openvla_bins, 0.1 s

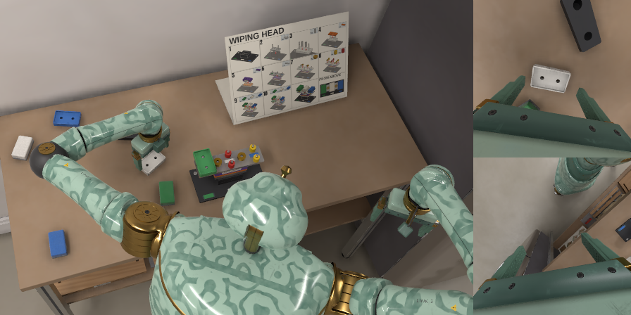R 395 162 1338, -9 50 86, -95 -30 7, 110. L -257 -9 1667, -8 49 87, 65 -63 42, 102. Base. Camera 1506, 9 -50 -86

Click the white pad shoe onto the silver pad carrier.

128 128 128 128 128 128 255 126 133 134 128 128 128 235 128 128 128
